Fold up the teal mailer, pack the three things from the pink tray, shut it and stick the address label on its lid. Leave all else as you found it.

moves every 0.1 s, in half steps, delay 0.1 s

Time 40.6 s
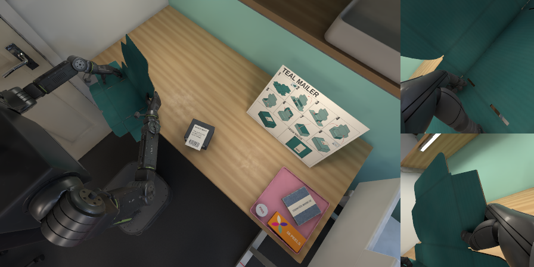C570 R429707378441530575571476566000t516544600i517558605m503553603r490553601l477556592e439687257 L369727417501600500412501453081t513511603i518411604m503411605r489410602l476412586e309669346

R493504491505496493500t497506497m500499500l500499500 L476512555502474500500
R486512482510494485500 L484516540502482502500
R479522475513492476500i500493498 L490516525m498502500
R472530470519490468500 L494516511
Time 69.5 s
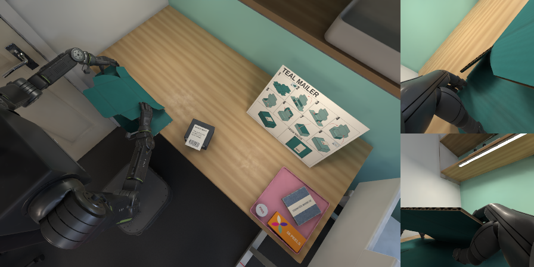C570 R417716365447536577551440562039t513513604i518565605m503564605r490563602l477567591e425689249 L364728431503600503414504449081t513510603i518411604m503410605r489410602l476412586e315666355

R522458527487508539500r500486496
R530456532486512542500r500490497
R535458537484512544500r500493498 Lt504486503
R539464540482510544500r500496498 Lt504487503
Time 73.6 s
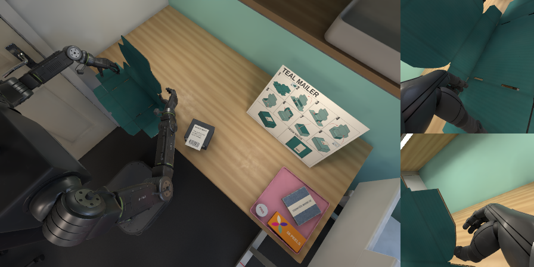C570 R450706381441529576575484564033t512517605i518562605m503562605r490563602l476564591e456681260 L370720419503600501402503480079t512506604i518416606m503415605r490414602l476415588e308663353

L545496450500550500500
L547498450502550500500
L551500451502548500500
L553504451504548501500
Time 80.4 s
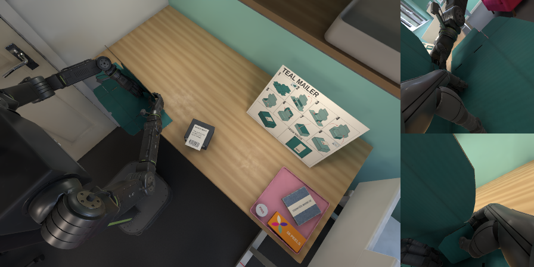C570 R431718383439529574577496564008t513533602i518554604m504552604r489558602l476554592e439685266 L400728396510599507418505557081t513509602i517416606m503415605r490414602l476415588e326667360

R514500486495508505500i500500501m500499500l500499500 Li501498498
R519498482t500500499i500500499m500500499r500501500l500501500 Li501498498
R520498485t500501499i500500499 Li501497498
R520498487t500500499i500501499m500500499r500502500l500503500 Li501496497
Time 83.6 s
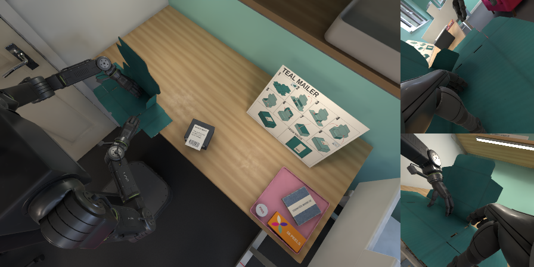C570 R408715340486581557545454577079t512493604i518585605m504585605r489586602l477584588e442688231 L400728396510599507418505557081t512509602i518414603m503415605r490414602l476415588e326667360

Re577480557 Li499502502
R502502502e569478556
R502502502e547484541
hold
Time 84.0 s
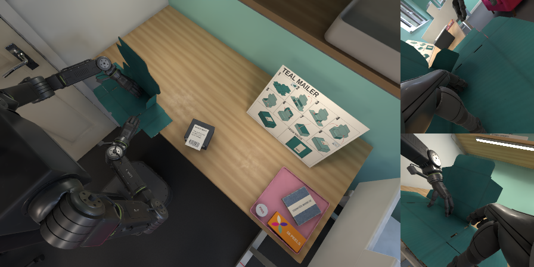C570 R408715340486581557545454577079t512493604i518585605m504585605r489586602l477584588e453685240 L400728396510599507418505557081t512509602i518414605m503415605r490414602l476415588e326667360

hold
hold
hold
R502500502 L499516504i500502501
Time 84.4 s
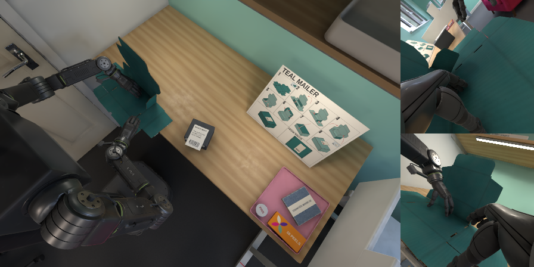C570 R408715340485581557545454577079t512493604i518585605m504585605r489586602l477584588e456684242 L400728396510599507418505557081t512509602i518414605m503415605r490414602l476415588e326667360

R508500501 L506516503 B498501502
R516500502500502500500 L518516504501500504500 B496503505
R524500501500504500500 L528516504501502504500i500501500 B494504507
R530500502500506500500 L536516505i500502500 B492505509
R540502502500506500500 L546516504501504504500 B491507512
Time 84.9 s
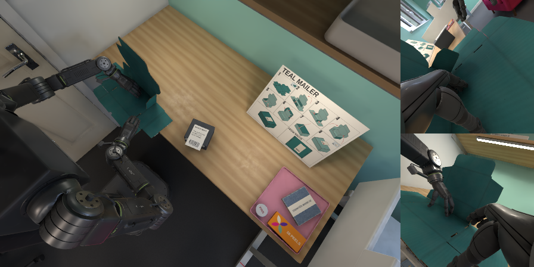C570 R408715340485581557544454577079t512493604i518585605m504585605r489586602l477584588e456683242 L400728396510599507417504556081t512509602i518415605m503414605r490414602l476415588e326668359

R546502500500506500500 L554516505501506504500i500501499 B489508513
R552500503500508500500 L560516506501506504500t503502499i500500499m500508502 B488508514
R554500504500508500500 L564516507501506504500i500499499m501509502 B488509515
R556500502500508498500e529484492 L568516505501506504500t504503499i501499498m501510502 B488509516
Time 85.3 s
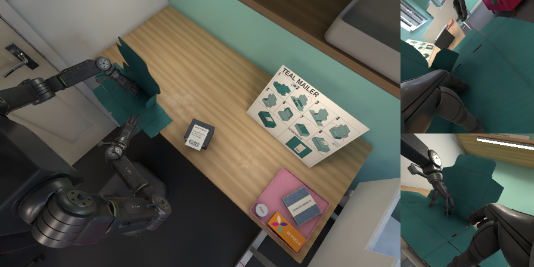C570 R407715340485581557544454577079t512493604i518585605m504585605r489586602l477584588e455682242 L399728396510599507417504556081t511508602i517416606m502412605r490414602l476415588e327668358

R558500504500508498500 L568516505501506504500i501498498 B487509515
R556500502500508500500 L566516505501506504500i501498498m501513502 B487508515
R552500501498508500500 L562516505501506504500 B489508514
R548500501498506500500 L556514504501506504500t504502500i500501501m502514502 B490507512
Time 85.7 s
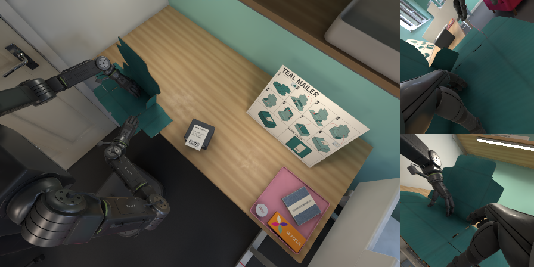C570 R407715340485581557544454577079t512493604i518585605m504585605r489586602l477584588e454679242 L399728396510599507417504556081t512509602i518414604m502411605r490414602l476415588e329667356

R542500504500506500500 L548516505501506504500i500503502m502515501 B492506510
R534500503 L538516503m501515501 B493504508
R526500502500504500500 L526516504501502504500i500501501m501515501 B495503506
L514516502
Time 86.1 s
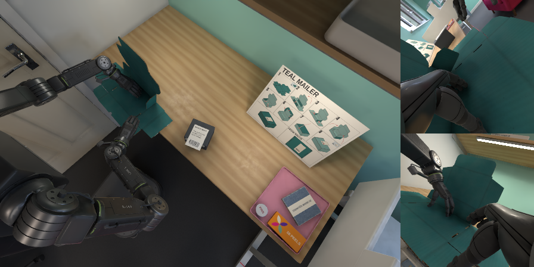C570 R408715340485581557544454577079t512493604i518585605m504585605r489586602l477584588e453677242 L399728396510599507418504556081t513511602i518415605m504413605r490414602l476415588e333664355

R508500501 Lm500514501
R504502503 Lt501499500
Li499499500
Lt499497501
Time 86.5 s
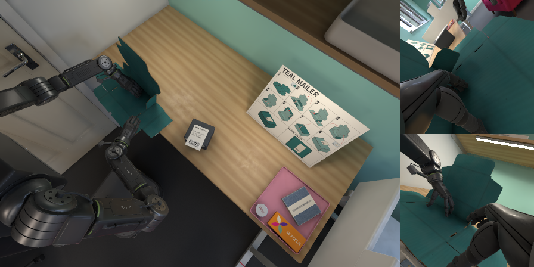C570 R409715340485581557545454577079t512493604i518585605m504585605r489586602l477584588e454677241 L400728396510599506418505557081t515513601i518416606m505416605r490414602l476415588e334663355

Lm499512502
Lt498498501m499511502
Li500498499m498511502
Lt498497501m498510502
Lt497497500i500497498
Li500495498
Lm498509502
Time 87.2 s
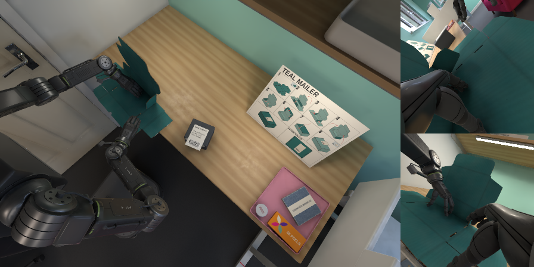C570 R409715340485581557545454577079t512493604i518585605m504585605r489586602l477584588e454677241 L400728396510599506418505557081t513512601i517416606m504417605r490414602l476415588e334663355

Lt498501500i500494497
Lt499500500m497508502
R487506494501500496500 L500502502500500500500t498502500i501495497
R459518478502498486500 L500504502t500499501i501495497
R429532460504498474500 L500506502t500501501i501498499m497506502
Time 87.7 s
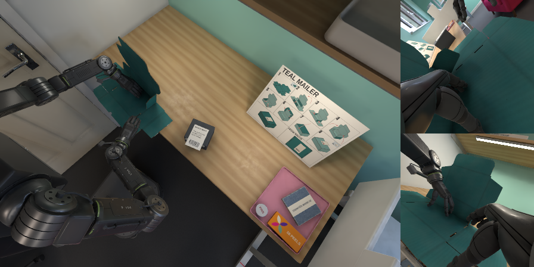C570 R408715339486581557545454577079t512493604i518585605m504585605r489586602l477584588e453677241 L400728395511599506418506557081t511511600i517414605m504417605r490414602l476415588e334663355

R403546446505498466500e427540488 L498510500501498504500t501499501i500501500
R395556445509498463500e414542496 L496514499t501498500m498502501
R399568460511498463500e408540507 L498516500m499501501
R415578484513500465500e406536523 L498518502m500500501
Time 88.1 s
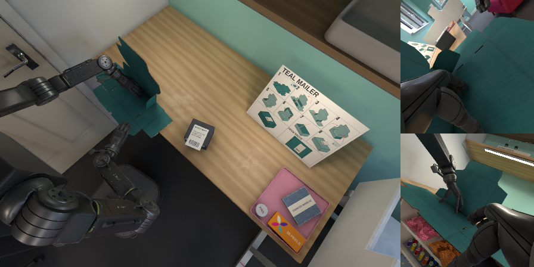C570 R396722332499581559535445576079t512493604i518585605m504585605r489586602l477584588e443683239 L401728396511599506418506557081t511512601i518417606m502420606r490414602l476415588e335663355

R432590511512502469500e403530543 Lt501500501i500497499m500500501
R447598531512502475500 L498516502501498506500t501501501i500496499m500499501
R456600540511502479500 L498516500t501499501i500496498m500498501
R468586542508502485500 Lt502498501i500496498
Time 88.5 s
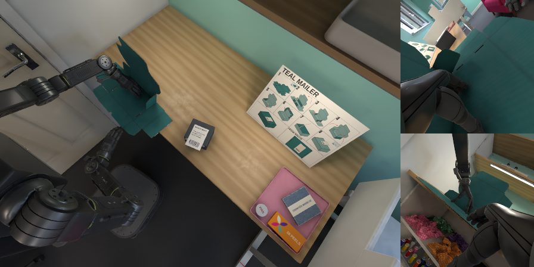C570 R383736332514575565525434571079t512493604i518585605m504585605r489586602l477584588e427688245 L401728396512599506418506557081t511512601i518416606m502419606r489414602l476415588e335663355

R478562539503500490500 Li500497498m500497501
R496530540501500494500 Li500497498m501497501
R518500545 Li501497498m501496501
R529476540 Li501497497
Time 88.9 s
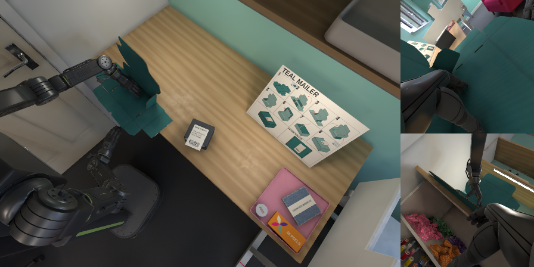C570 R379747339520571568520429568079t512493604i518585605m504585605r489586602l477584588e414689255 L400728396511599506418506557081t511511601i517415606m503417605r489414602l476415588e335663355

R523456525 Li501496497m501496501
R511442510496500501500 Li500496497m501495501
R505432505496502501500 Lt502500500i499500500
R505428507494504503500 Li499503502m501494501
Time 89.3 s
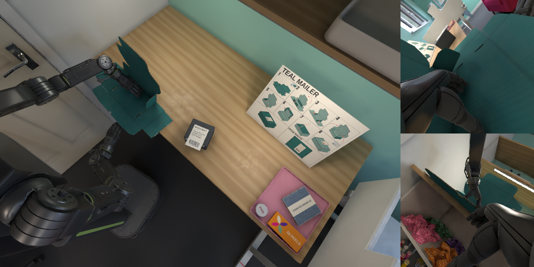C570 R382742344520571567520430568079t512493604i518585605m504585605r490584602l477584588e418688256 L401728396511599506418505557081t512511601i518412603m503417605r489414602l476415588e335663355

R510428514492508503500r500503499e524498489
R517432521487512504500t500501500i500499500e516498498 Lm500493500
R526438530485514506500 Li500501501
R531444537483516506500t500503501i500498501m499500500r500501499l500499501 Lm501492500
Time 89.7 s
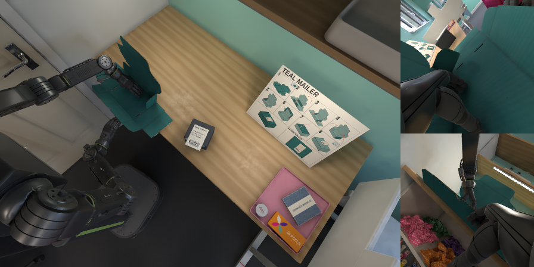C570 R384731346521575563524434571079t512493604i518585605m504584605r490582603l477584588e422688253 L401728396511599506418505557081t512511601i517414605m503417605r489414602l476415588e335663355

R536450545481520507500t500510502i500495501m500497500r500500499
R539462550481522507500t500516502i500492501m500496500r500498499l500499501
R541476552479522509500t501522501i499489501m500495500
R541490552478522511500t501513500i500494500m500497500r499498500l500499501 Lt502500500i501501500m502495501
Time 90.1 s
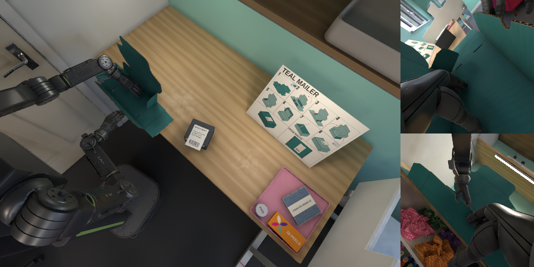C570 R389723352524582552535443575066t513502606i518579606m504581605r490580602l477580590e421688256 L401728396510599506418505557081t512510601i517414605m503414605r489414602l476415588e335663355

R541500552476522513500t501512499i500493500m500496500
R536510545478520513500t500504499m500497500r499498500l500497501 Li501502500
R531516539480518511500t500511496i500490498m500491499e486488544
R522518527484514510500t499488499i500502499m500496500r499497500l500496501 Lt502501500m503496501
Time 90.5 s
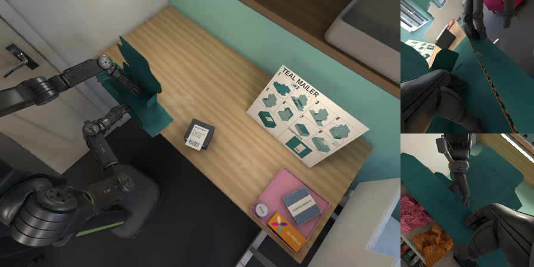C570 R395722360524589538547455576042t514518606i518571606m504575605r490575602l477578590e418687263 L401728396511599506418505556081t512510601i518414605m502414605r489414602l476415588e335663355

R514514516t499484499i500506499m500500501r499500501l500499501 Lt502502500
Rm500504501l500499501
R506508501t500492500r499502501l500499501 Lt502501500
R506508501m500506500l500501500 Lm503497500
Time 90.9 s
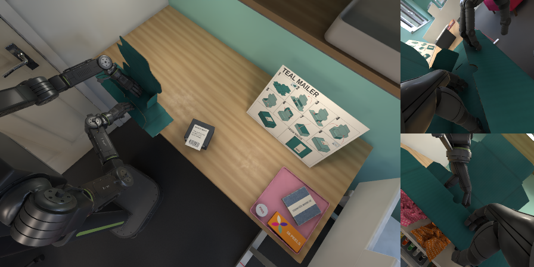C570 R398723363522592531553462575051t512507604i518572605m503570605r490573602l477576591e416685268 L401728396511599506418505556081t512510602i518415605m503414606r489414602l476415588e335663355

Ri500502500m500507500l500501500 Lt503500500
Ri500503500m500508500r499503500 L499516496
Lm504498500
Rm500507501
Ri500503500m500508501 Li500500501
Rr499503501
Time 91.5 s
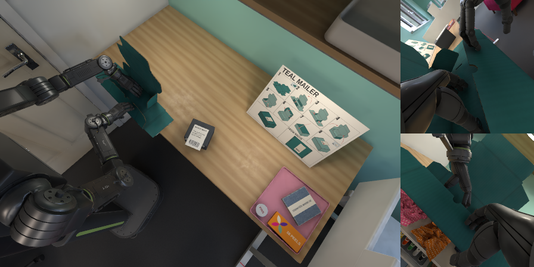C570 R397724363522592531554462575056t513504605i518573605m503572604r490574602l477576591e416685268 L401728396511599507418505556081t512510601i518415605m504413605r489414602l476415588e335663355

R506506501t500502500i500501500m500504501r499501501l500499500 Lm502500501
R498496488502502502500t500504500i500498500m500500501r500499500 Lm502501501
R486484470504504501500t500509500i500495500m500498500l500498500e486510470
R479482449506506499500t501515499i500491500m500495500e468518443
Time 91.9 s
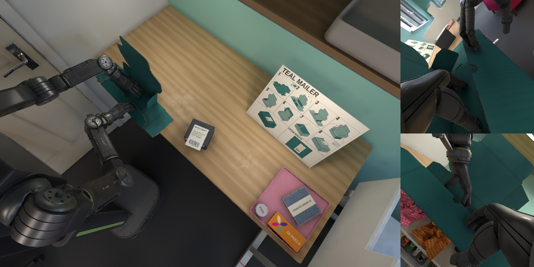C570 R397723363522592531554462575055t513506605i518574605m504573605r490574602l477575591e416686268 L401728396510599506418505557081t512510601i518415606m504412605r489414602l476415588e335663355

R477486430510508497500t500499500i501500500m499500500e453520421 Lt503500500i499499500m501502501
R486500415511512495500t500494500i500503500e447520402
R499512405513514496500e453516390
R521522404509514495500m500503501e478510396 Lt502500500i500498499m500503501
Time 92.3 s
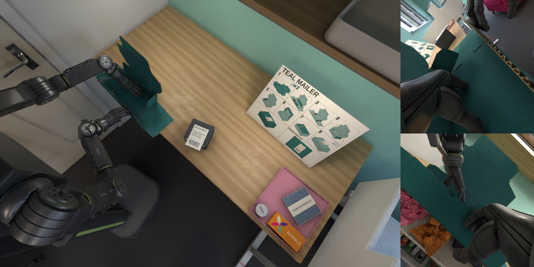C570 R394721353524591534557458571047t513511605i518570605m503570605r490573602l477574591e410689256 L401728396511599506418505557081t513510601i518416606m504413605r489414602l476415588e335662355

R541526411507510495500m500501500 Lt502501500i500498499
R555528421505508497500
R562526432502506498500 Lt503501500m500504501
R560516458500504500500 Lt503500500i500496498
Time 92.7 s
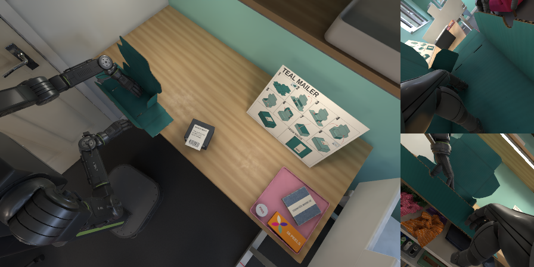C570 R399725339529589537560454565053t513507605i518572605m503572605r490573602l477574591e409690241 L401728396511599506418505557081t512511601i517417606m504413605r489414602l476415588e336663355

R556506488498504502500
R556494518495504503500 Li501495498
R557486538493504507500 Li501495497
R547482555489502509500 Lt503501500i501494497m500504502
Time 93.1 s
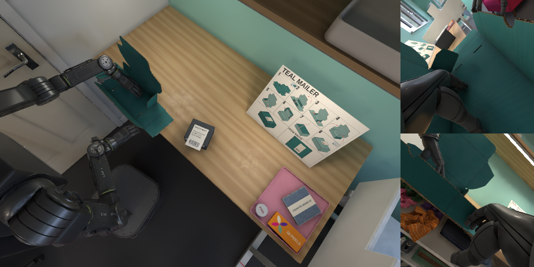C570 R409726335529589535562455564053t513507605i518572605m503572605r490573602l477574591e415689236 L401728396511599506418505557081t512511601i517417606m503414605r489414602l476415588e336663355

R532482563486502512500 Li501494497
R507480566486500512500e497500568 Li501494496m500505502
R487478565488500511500r500499500 Li502493496
R470478558491500509500 Lt503500500i501494496
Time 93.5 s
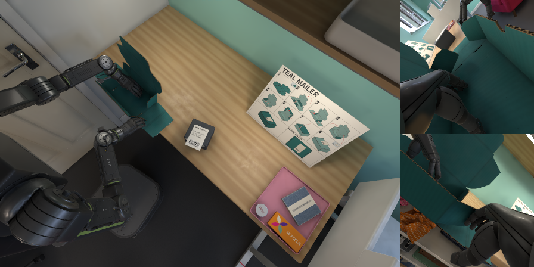C570 R415724344524593529565463566053t513507605i517571605m503572605r490573602l477574591e416690244 L401728396511599506418505557081t512511601i517413605m504414605r489414602l476415588e335663355

R460480553493500507500t500502500i501498500m500498500r500498500l500497500 Li500501501
R460482543t500503500i500499500m500499500r500497500 Li499507503
R465486533498502502500t500509500i500496500m500498500r500495500l500495500e486492544 Li499507504m500505502
R474490525t501516499i500493500m500496500e499492538 Lt503499501i500504502
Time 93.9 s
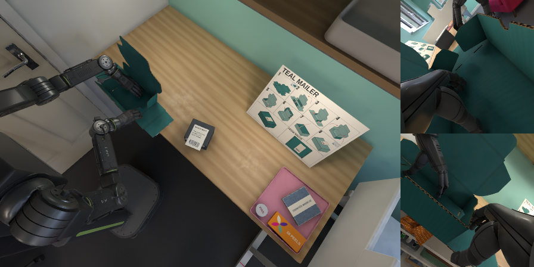C570 R410721353520595524567469568050t513508605i517570605m503571605r490571602l477571591e411689254 L401728396511599506418506557081t512511600i518411604m504414605r489414602l476415588e335663355

R483494520t501517497i500491499m500494499r500495500l500496500e507494533 Lt503501501
R488496516500500502500t501517496i500489498m500492499l500497500e510494528 Lt503500500i500501500
R492498515t501516496i500489498m500492499r500493500l500494500e513494524 Lt503499500m500506501
R494498513499500504500r500495500e515494522
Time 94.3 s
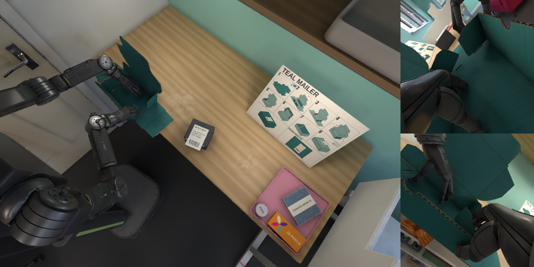C570 R406719356520595524568469567030t512521603i517563605m503565604r490565602l477567591e412688260 L401728396511599506418506557081t512512601i518415606m504414605r489414602l476415588e335663355

R496498512497500504500t502514497i500492499m500494500r500493500l500493500e515494520 Lt503500500
R494496511497500504500t503512497i500492499m500494500r500494500l500494500e513494522 Lt503501501i500498499
R493496509495500503500t504512496i500492498m500494499r500494500l500494500e513494522 Lt503499501
R495496507495500503500t504512496i500492498m500495499r500495500l500495500 Lt503500501i500497498
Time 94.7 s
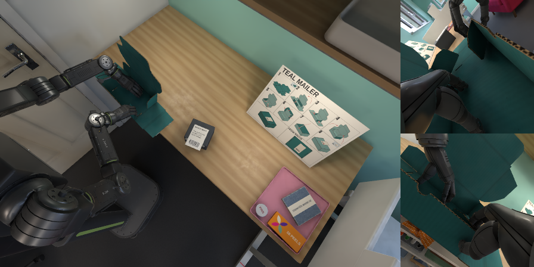C570 R405719358518596523568471567015t511529602i517555604m503558604r490558602l477560591e414687264 L401728396511599506418506557081t512512600i517416606m503415605r489414602l476415588e336663355

R497496506497500504500t503509497i500495499r500496500l500495500 Lt503498501i500497498
Rt502504499i500498500m500499500r500497500 Lt503499501i500496498
R499496504500500502500t501501500i500500501m500500501 Li500496497m500506502
R499492508500498500500t501500500i501500500r500501500l500501500 Lt503498501i501495497
